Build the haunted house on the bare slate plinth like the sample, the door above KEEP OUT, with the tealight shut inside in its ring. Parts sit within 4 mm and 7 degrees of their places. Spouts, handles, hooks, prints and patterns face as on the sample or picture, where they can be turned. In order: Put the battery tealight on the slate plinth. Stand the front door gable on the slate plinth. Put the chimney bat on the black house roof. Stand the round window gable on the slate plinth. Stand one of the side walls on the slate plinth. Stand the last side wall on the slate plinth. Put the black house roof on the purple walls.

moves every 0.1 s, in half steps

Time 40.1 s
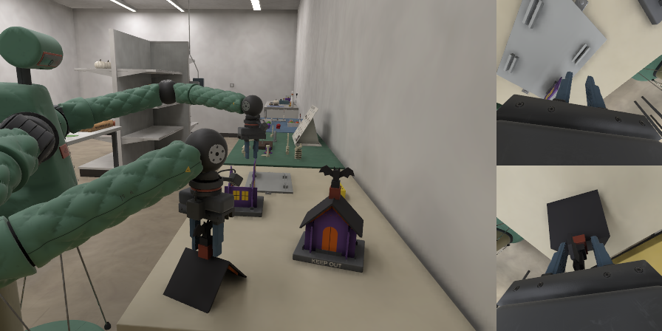C513 R481590420500600500587500450044e381573354 L506581612500600499406499465026e400515681

L510512600502538500500e485526525
L509514602502538500500e488530523
L511514604500538500500e488528521
L511516602500538500500
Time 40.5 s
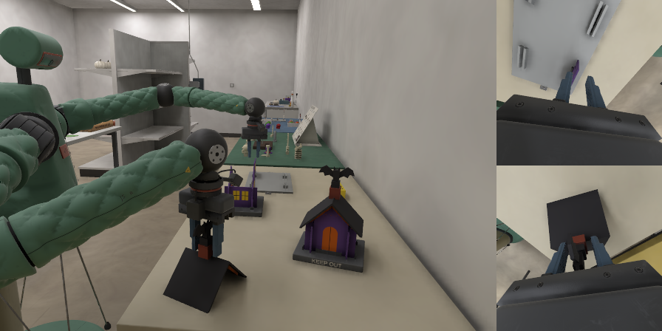C513 R481590420500600500587500450044e381573354 L509584632499600499400499491026e395519688

L509518585502534498500
L507520567502526498500
L502514536500516498500
L498506518
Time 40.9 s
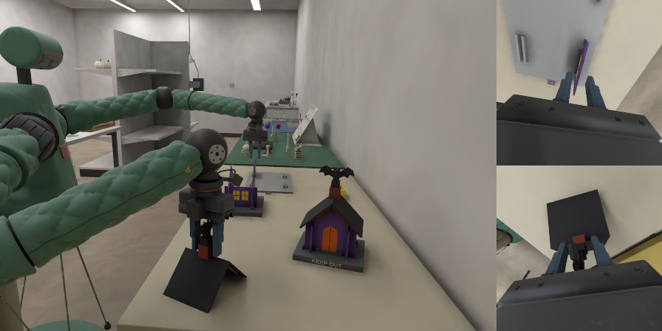C513 R481590420500600500587500450044e380573354 L510588644500600500400500507026e393523692

L498498504500502500500
hold
hold
L498508500
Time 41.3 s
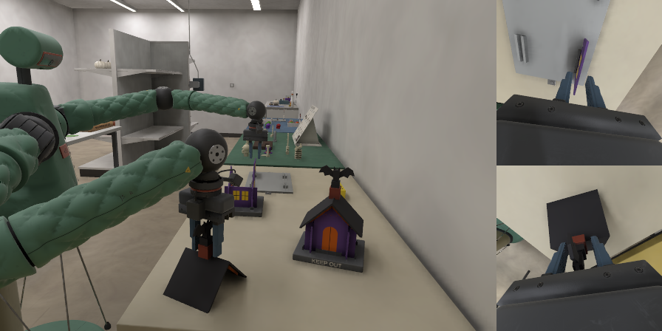C513 R481590420500600500587500450044e380573354 L510588644500600500400500508026e393523692

L498522502
L498530502
L498530502
L498520500
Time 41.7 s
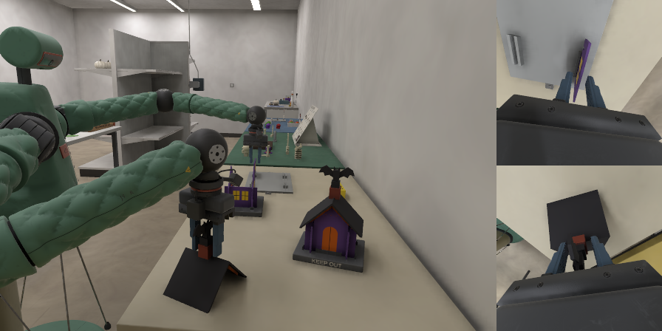C513 R481590420500600500587500450044e381573354 L510594644500600500400500508026e393526692

hold
hold
L496496502502500500474
hold
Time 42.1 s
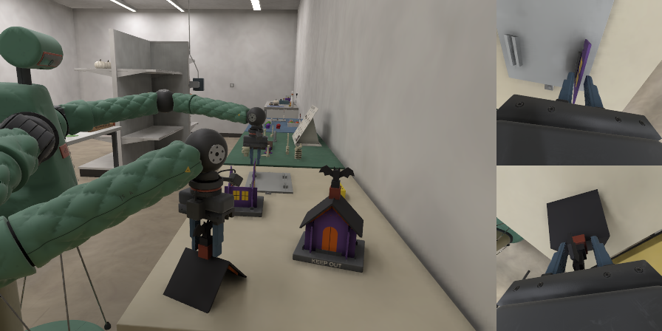C513 R481590420500600500587500450044e380573354 L510595644500600501400500508009e393526692

hold
hold
hold
L498484502
L498462502
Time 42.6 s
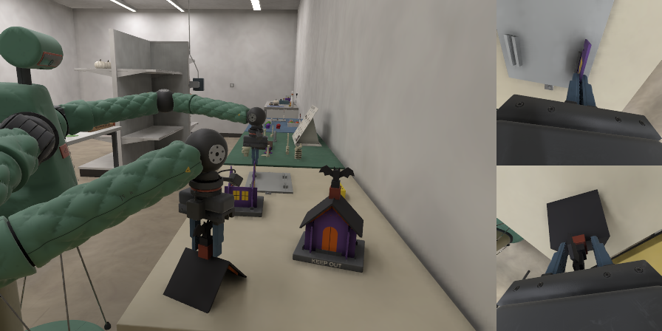C513 R481590420500600500587500450044e380573354 L510594644500600501400499508003e393526692

L496446485498492498500
L490444461500478498500
L486452438500466500500e521472472
L487462428500462500500e528474467
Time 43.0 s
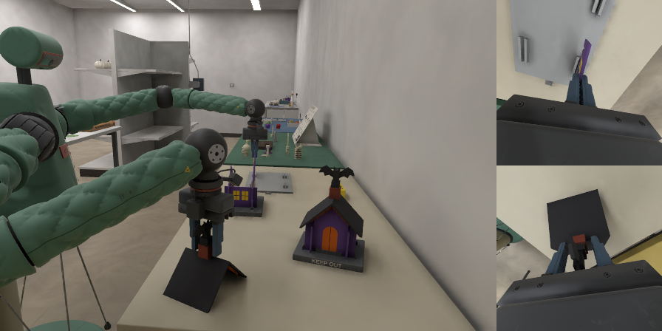C513 R481590420500600500587500450044e380573354 L509585637500600501400500494003e394520690

L488470424498462500500e528478467
L486474422498462500500e528482467
L484476422500462500500e530488465
L484476422500462500500e530486463
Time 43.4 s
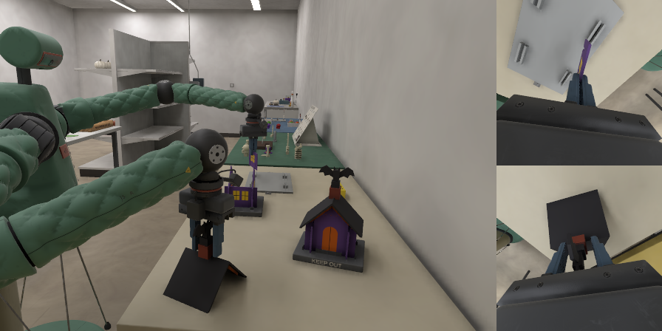C513 R481590420500600500587500450044e381573354 L507579621500600500405500468003e397515685

L484478420500462500500
L486476422498460500500
L486478420498462500500
L486480422500462500500
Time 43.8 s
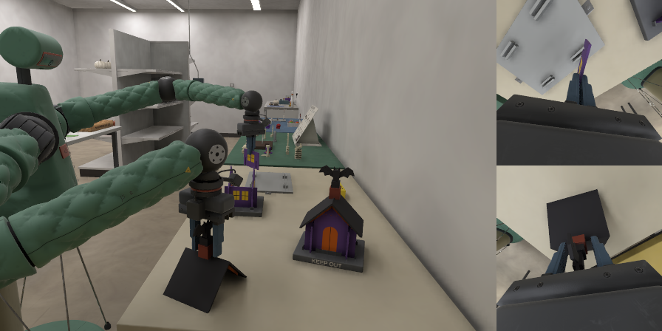C513 R481590420500600500587500450044e381573354 L505575605500600500418500443003e401511679

L486480422500462498500
L484480424500462498500
L484480420498462500500e530478449
L484480420498462500500e532478445
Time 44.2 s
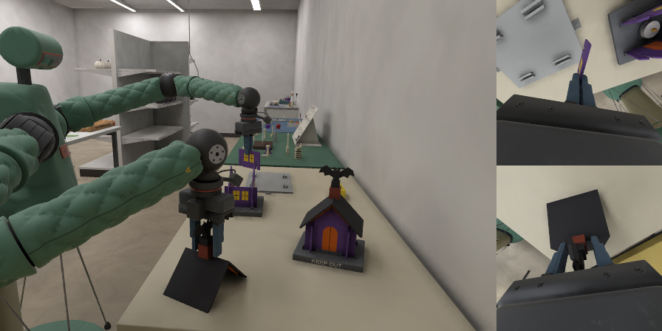C513 R481590420500600500587500450044e381573354 L502572589500600500436500423003e405505671

L486480422500462500500
L486480422500462500500
L486482420500460500500
L484484422500462498500
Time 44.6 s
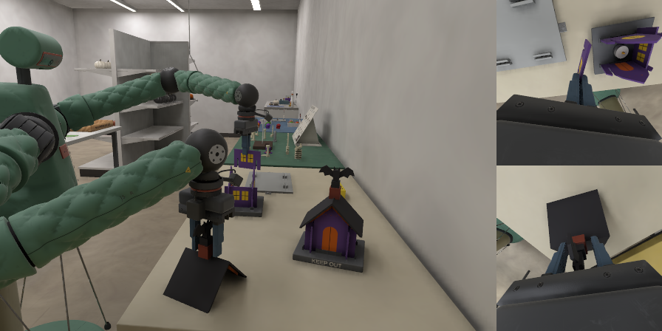C513 R481590420500600500587500450044e381573354 L500569572500600500459501409003e410500662

L484486420500462498500
L484488420498462500500
L487494432498466500500
L489500451500474500500
